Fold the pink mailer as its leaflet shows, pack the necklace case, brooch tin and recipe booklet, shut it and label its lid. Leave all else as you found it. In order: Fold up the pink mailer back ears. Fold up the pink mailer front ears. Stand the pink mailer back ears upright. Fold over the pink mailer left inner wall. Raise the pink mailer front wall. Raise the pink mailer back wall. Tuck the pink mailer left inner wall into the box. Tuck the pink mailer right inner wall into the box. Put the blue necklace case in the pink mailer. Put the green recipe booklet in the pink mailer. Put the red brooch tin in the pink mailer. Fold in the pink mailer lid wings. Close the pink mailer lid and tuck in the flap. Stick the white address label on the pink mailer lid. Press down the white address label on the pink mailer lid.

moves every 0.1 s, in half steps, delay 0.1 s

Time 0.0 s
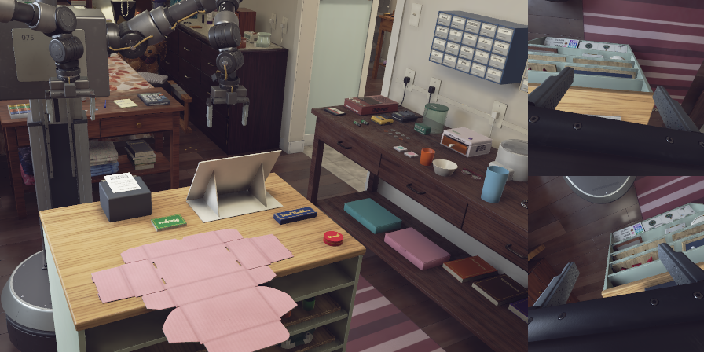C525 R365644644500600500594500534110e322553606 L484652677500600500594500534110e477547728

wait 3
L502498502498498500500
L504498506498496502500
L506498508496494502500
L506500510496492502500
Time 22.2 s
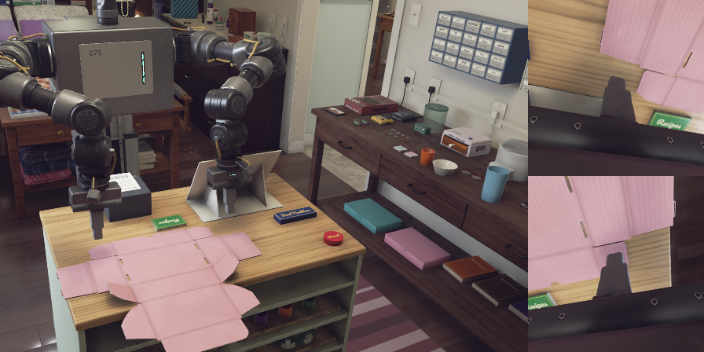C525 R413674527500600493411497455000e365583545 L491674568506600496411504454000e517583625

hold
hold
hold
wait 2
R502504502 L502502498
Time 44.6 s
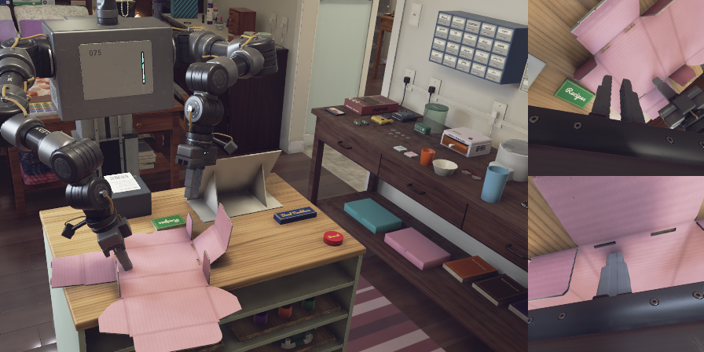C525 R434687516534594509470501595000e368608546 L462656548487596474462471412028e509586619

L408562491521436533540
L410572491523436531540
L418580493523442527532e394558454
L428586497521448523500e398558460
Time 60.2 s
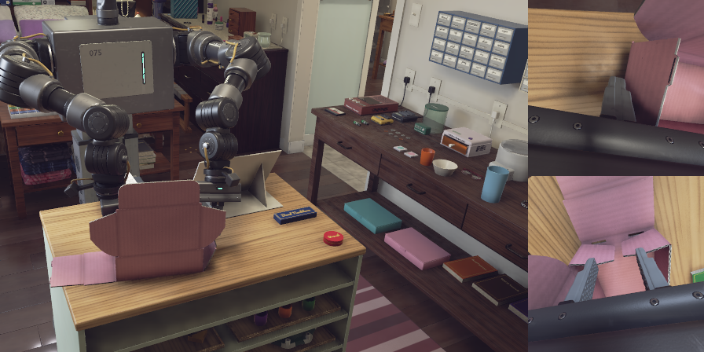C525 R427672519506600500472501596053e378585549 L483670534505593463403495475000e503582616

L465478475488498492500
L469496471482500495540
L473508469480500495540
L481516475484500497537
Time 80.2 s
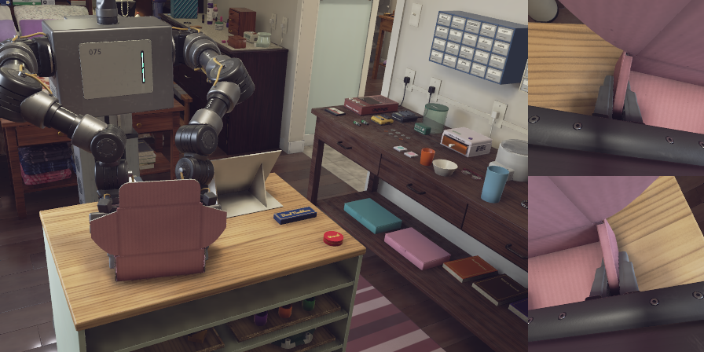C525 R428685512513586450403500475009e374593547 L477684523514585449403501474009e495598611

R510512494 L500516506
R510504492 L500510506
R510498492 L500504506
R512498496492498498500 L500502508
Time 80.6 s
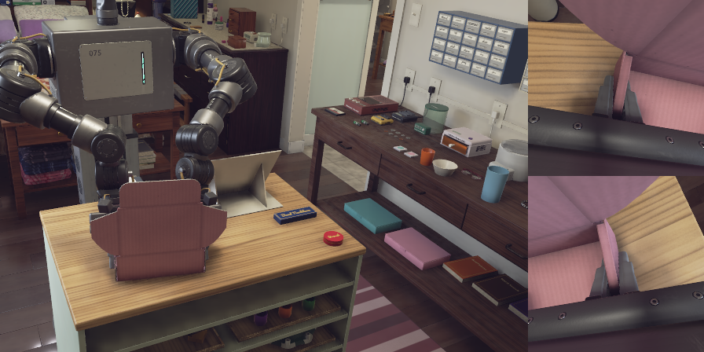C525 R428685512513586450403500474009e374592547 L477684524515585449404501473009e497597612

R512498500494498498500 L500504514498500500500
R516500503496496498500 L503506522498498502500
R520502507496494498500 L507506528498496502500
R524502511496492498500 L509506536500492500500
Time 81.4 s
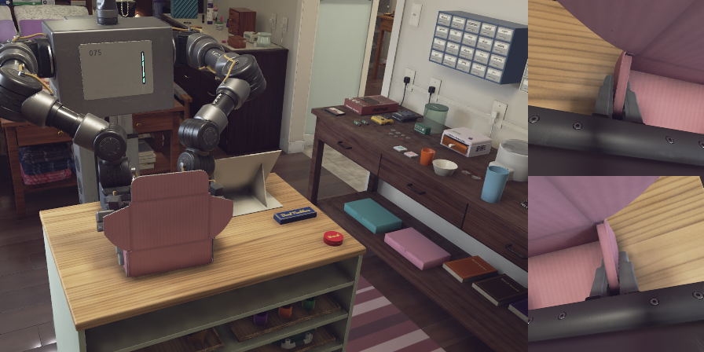C525 R434684516520585451408500461009e374592547 L481683534522583449408500461009e504595616

R524504511498492498500 L509508534502494500500
R520502507498494498500 L505508526502496500500
R514504505498498498517 L503508518500498502517
L500510510
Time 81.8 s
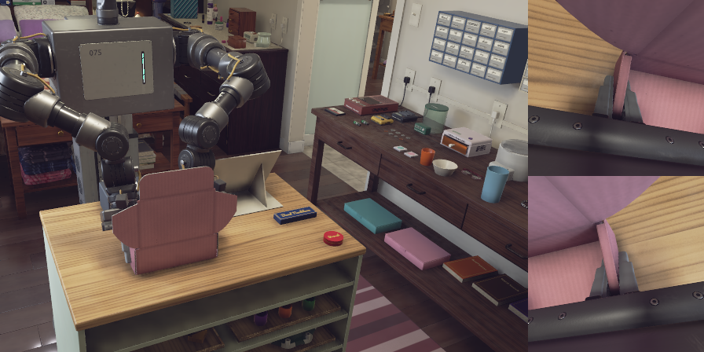C525 R437684518523585452410500456009e375592548 L482683539524584451410501456009e506594617

R510506500 L500512506
R508506500
R506504502 L502506502
R506496502 L502498502
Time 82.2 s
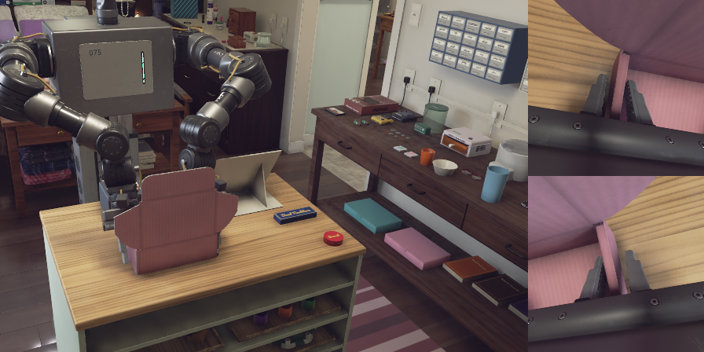C525 R437684518523585452410500456026e375592548 L482684540523584451410500457026e507595617

R506486502e458482488 L502488502
R504478504 L502480504
R500470506 L500474508500500500500e455470476
R496456512500502500500 L497458514500498500500e457460478
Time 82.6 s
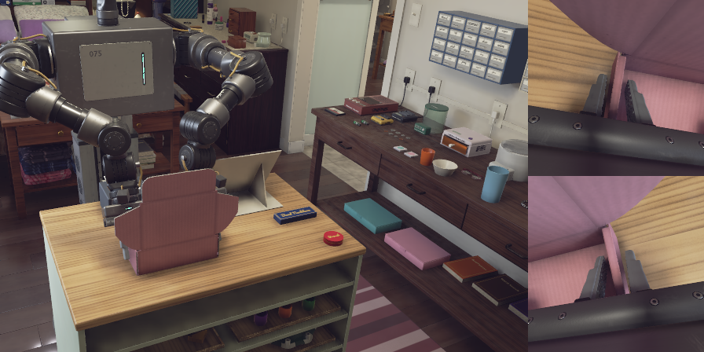C525 R438681519524584452410500457026e376589548 L482680540523584451410500457026e507593618

R495440520502504500540 L497442522502494502538e465454485
R500432544504506498540 L513434538502482510500e482448497
R508436570506508498540 L540436553505468520500
R514458600512518496539 L572458567507452528500
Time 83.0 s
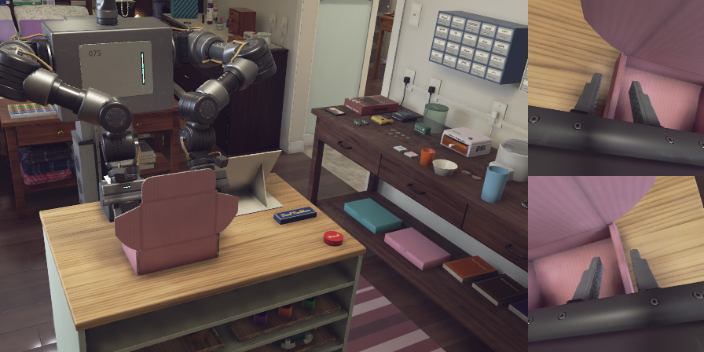C525 R436667527523585453408503460053e376578549 L483666547523586455416494446053e512582622

R512484618518532493500e498476504 L597484575509440536500
R502500624528550489500e506470510 L607500578511432540500
R494506618536564487500e500464510 L609504576511430540500
R498514602540576489500e496472506 L607508578513428534500
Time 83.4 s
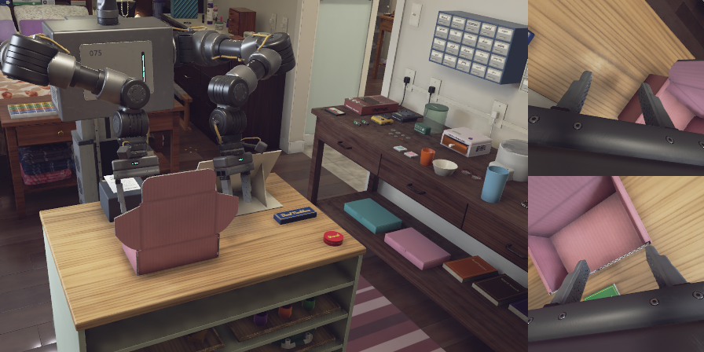C525 R437664548518590460402514486078e383574554 L501663561518593468446482418064e524581632

R509522582540582491500e494500496 L603516578515428529500e515492521
R528528563538586495500e494524490 L601524574515426525500e506480512
R542532549536584497500e498522492 L603530572517426523500e500480504
R551534536534582499500e498526490 L599532571519428521500e496494498
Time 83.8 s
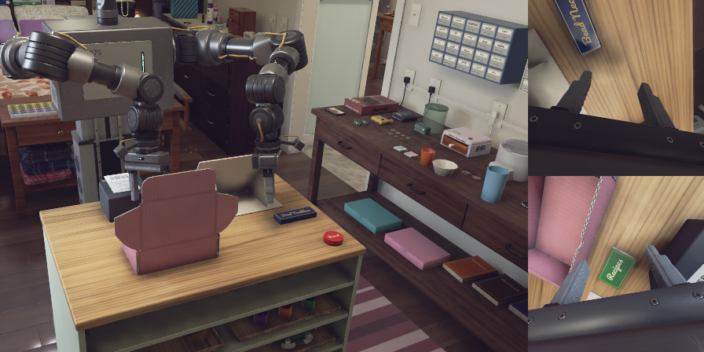C525 R441669565505598481417514553078e395574560 L524667578510599487505487401064e536582647

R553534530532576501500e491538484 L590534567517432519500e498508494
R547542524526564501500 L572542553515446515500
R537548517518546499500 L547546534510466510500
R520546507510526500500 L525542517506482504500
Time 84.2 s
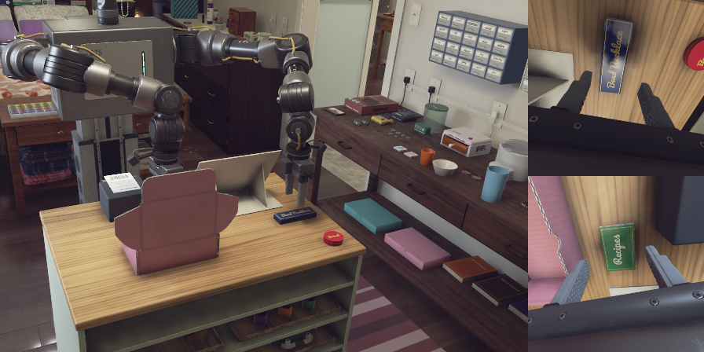C525 R449675570499600497447502585078e401581563 L538673589501600499541498409064e539585650

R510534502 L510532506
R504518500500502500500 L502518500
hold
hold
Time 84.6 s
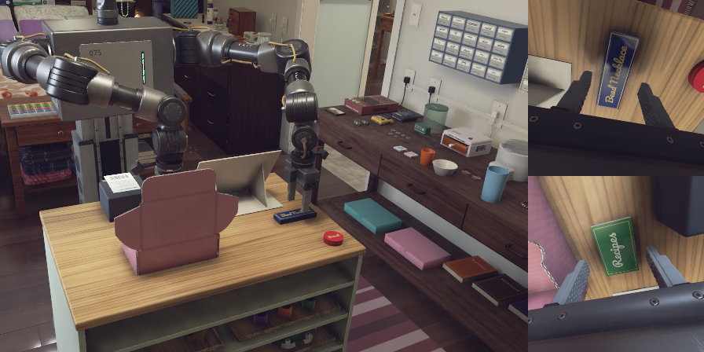C525 R450681571500600501454499589078e402587563 L540678590501600501546500411064e539590650

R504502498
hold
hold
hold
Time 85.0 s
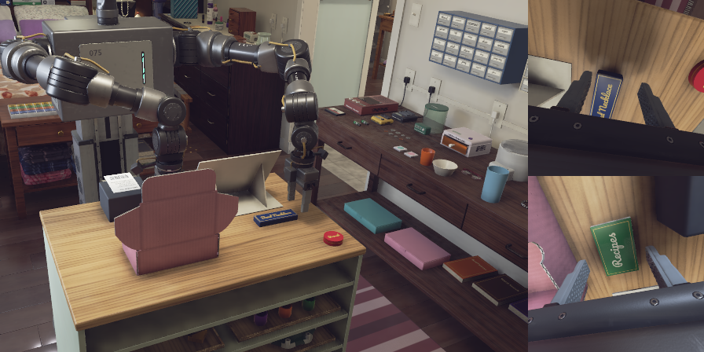C525 R450681571500600500454499589078e402587563 L540678590501600501546500411064e539590650

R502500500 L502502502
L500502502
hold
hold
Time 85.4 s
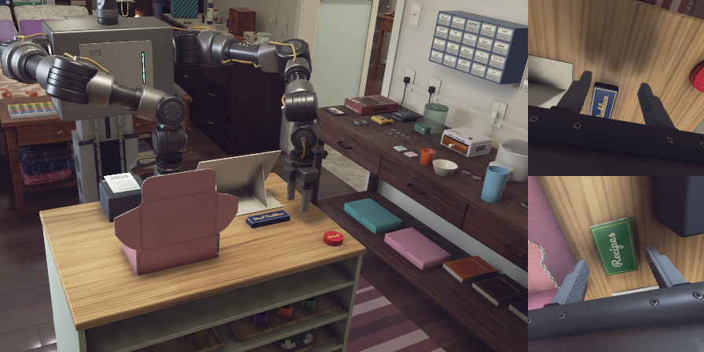C525 R450680571500600500454500589078e402587563 L540678591501600500546500411064e539590650

hold
R504504500 L494502496500500502500
R504508500 L484502491
R504514500 L463500485
R506518500 L445500478
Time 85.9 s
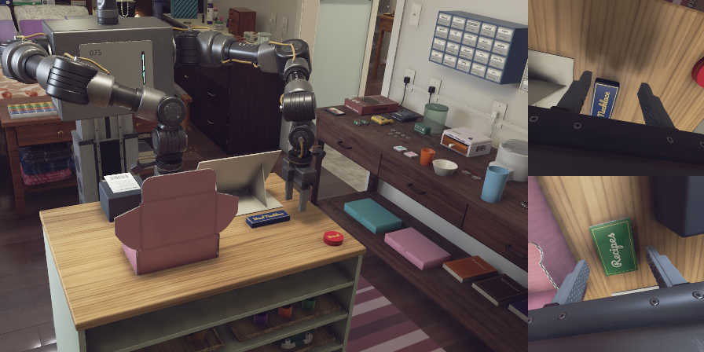C525 R450681572500600500454500589078e402588563 L536678589500600500546500411064e538590649

R506522500 L427498473e458472441
R504524500 L421502471e452468436
R504524500 L437520476
R504520500 L464542487500502502500
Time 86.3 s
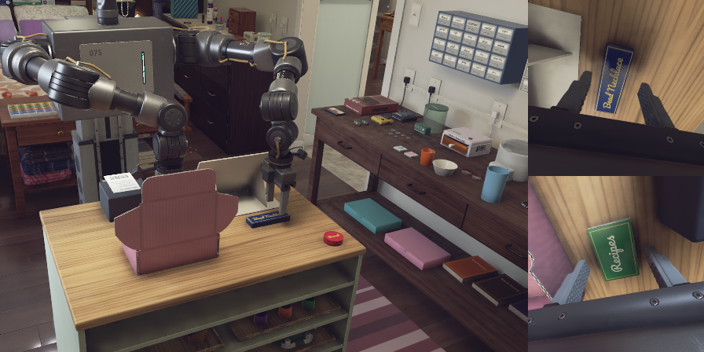C525 R450685572500600500454499589078e403590563 L522678584500600500546500411064e535587644

R506516500 L486550495
R506514500 L500544498
R504512500 L502536500498500500500
R502510498500500500467 L500524498498500500467
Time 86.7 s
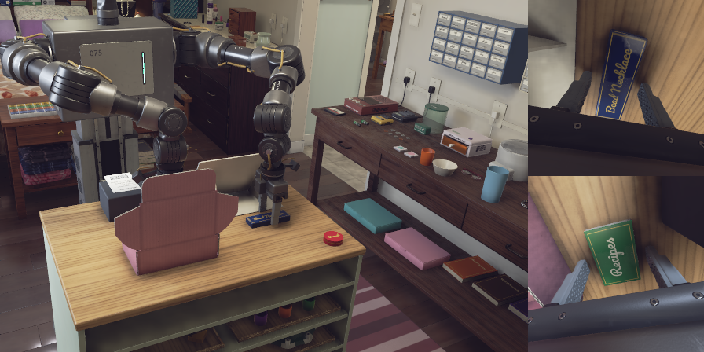C525 R451687572500600500454499589078e403592564 L519686583500600500545501411064e533592641

L500514500
hold
hold
hold
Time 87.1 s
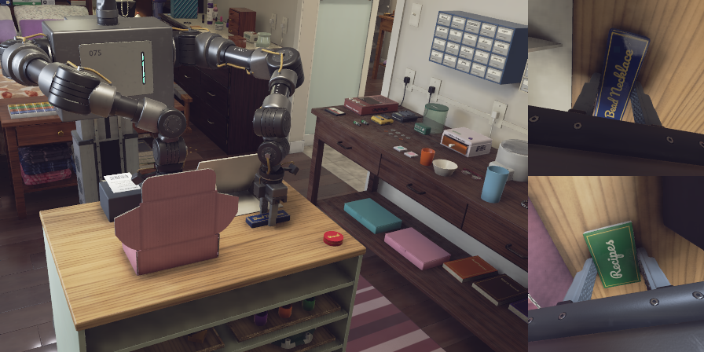C525 R450688572500600500454500589055e403593564 L519688583500600500545500411040e533594641

hold
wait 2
L502502500
R504494500 L502492500
R504482500 L502480500
